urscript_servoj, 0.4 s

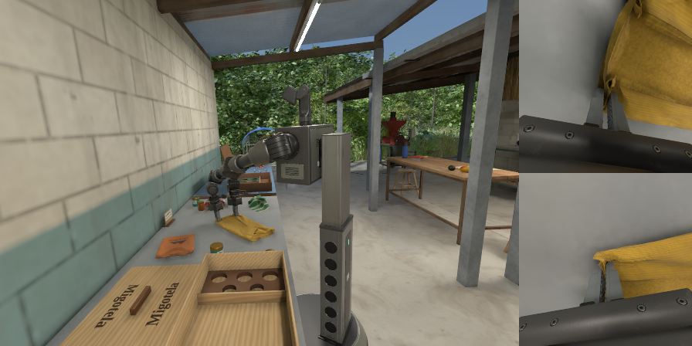R joints 75 -7 -113 45 -63 10 74, 569 -18 16, -6 9 -99, -95 31 9, 4. L joints 73 -11 -125 18 -66 29 20, 614 108 16, -10 -4 -99, -95 31 9, 8. Torso joints 816. Base. Camera -451 1204 602, 54 -82 -19, -84 -54 -5
servoj([1.3164, -0.1202, -1.9743, 0.7818, -1.0948, 0.1777, 1.2922]) # right
rq_move(245) # right
servoj([1.2801, -0.1847, -2.1794, 0.3129, -1.1554, 0.5021, 0.3497]) # left
rq_move(237) # left
set_torso([0.816])
set_base([0.000, 0.000, 0.0000])

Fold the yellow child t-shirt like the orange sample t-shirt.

servoj([1.3126, -0.1142, -1.9659, 0.8053, -1.0943, 0.1598, 1.3048]) # right
rq_move(246) # right
servoj([1.2704, -0.1551, -2.0220, 0.3259, -1.2135, 0.3577, 0.2760]) # left
rq_move(236) # left
set_base([0.000, 0.000, -0.0004])
